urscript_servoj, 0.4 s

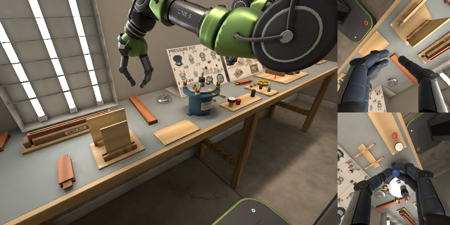R joints -16 -4 110 -24 -79 -140, 471 -147 235, -6 3 -100, -90 42 7, 5, tips 0 -11 144, 12 12 146, -12 11 146. L joints 11 -6 114 -20 -73 -149, 463 334 243, 0 0 -100, 75 67 0, 19, tips 0 18 145, 12 -18 147, -12 -17 147. Torso joints 835. Base. Camera -44 535 428, 73 -46 -50, -55 -83 -4
servoj([-0.2810, -0.0639, 1.9285, -0.4106, -1.3785, -2.4437]) # right
rq_move(244) # right
set_thumb([0.000, -0.011, 0.144]) # right
set_index([0.012, 0.012, 0.146]) # right
set_middle([-0.012, 0.011, 0.146]) # right
servoj([0.1943, -0.1078, 1.9824, -0.3531, -1.2666, -2.6078]) # left
rq_move(217) # left
set_thumb([0.000, 0.018, 0.145]) # left
set_index([0.012, -0.018, 0.147]) # left
set_middle([-0.012, -0.017, 0.147]) # left
set_torso([0.835])
set_base([0.000, 0.000, 0.0000])

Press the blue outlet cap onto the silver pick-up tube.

servoj([-0.5241, 0.1122, 1.7195, -0.5068, -1.4523, -2.2141]) # right
rq_move(255) # right
set_thumb([0.000, 0.001, 0.139]) # right
set_index([0.012, 0.000, 0.142]) # right
set_middle([-0.012, 0.001, 0.143]) # right
servoj([0.1951, -0.1088, 1.9835, -0.3519, -1.2665, -2.6083]) # left
set_base([0.000, 0.000, 0.0002])
